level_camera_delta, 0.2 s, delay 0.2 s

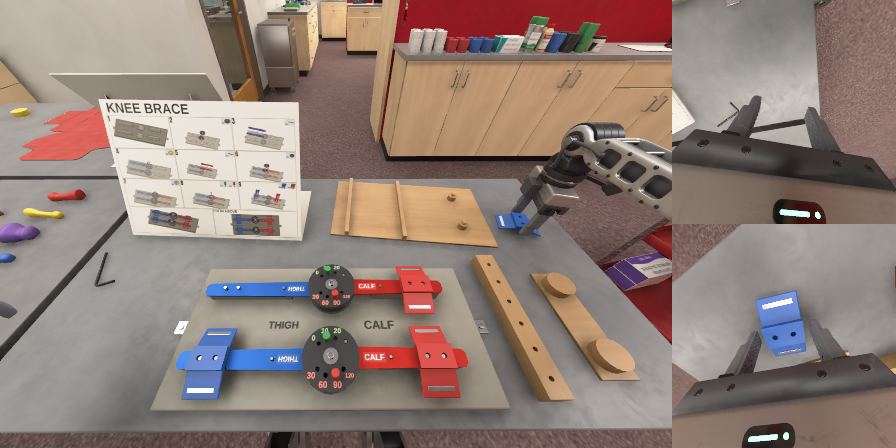R 469 405 394, 0 100 0, -27 0 -96, 68. L -440 280 82, 0 100 0, -42 0 -91, 62. Base. Head 0 47. Camera 429, 0 73 68, 100 0 0

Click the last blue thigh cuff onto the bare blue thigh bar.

R500500500500500500473
